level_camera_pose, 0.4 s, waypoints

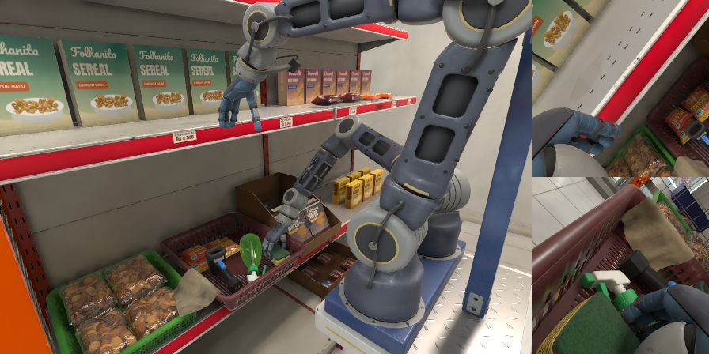R 17 599 889, 0 100 0, -82 0 -57, 46, tips 13 8 105, 18 66 106, 3 66 105, -11 67 103. L -55 82 642, 0 100 0, 70 0 -72, 81, tips 13 10 103, 18 -89 104, 3 -89 105, -11 -90 102. Camera 1281, -1 31 95, 100 4 0
R504650472500600500418500443046t500500500i500500500m500500500r500500500 L486521410500600500570500428081t500500500i500500500m500500500r500500500

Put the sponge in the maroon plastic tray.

R504659472500600500418500443031t499507500i500496500m500498500r500498500
